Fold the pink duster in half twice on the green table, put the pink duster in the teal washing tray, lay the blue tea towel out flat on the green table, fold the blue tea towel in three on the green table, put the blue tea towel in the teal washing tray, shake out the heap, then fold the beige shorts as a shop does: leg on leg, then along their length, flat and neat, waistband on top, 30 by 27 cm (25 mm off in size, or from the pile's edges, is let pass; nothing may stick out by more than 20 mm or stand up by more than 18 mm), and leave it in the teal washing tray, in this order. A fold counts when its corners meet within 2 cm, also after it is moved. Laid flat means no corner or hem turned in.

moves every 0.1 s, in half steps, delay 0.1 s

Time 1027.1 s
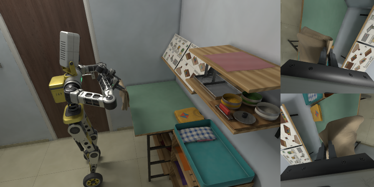C532 R456678546573565520437576483009e442656469 L443677591574564520562423517008e392665648

L497496499
hold
hold
hold
hold
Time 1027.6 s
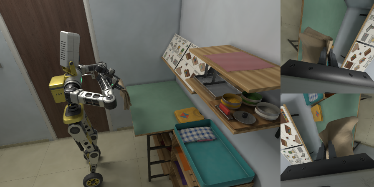C532 R456677546574565520438576483009e442656469 L443676591574564520562423517008e393663648

hold
hold
hold
hold
hold
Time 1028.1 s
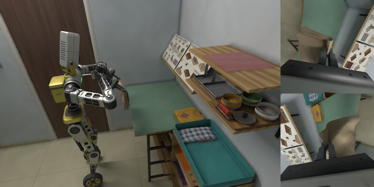C532 R456678546574565520438576483009e442656469 L443676591574564520562423517008e393664648

hold
hold
hold
hold
hold
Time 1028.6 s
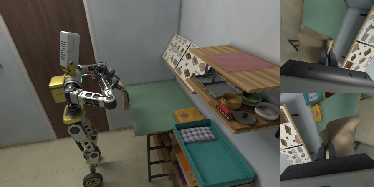C532 R456678546574565520438576483009e442656469 L443676591574564520562423517008e393664648

hold
hold
hold
hold
hold
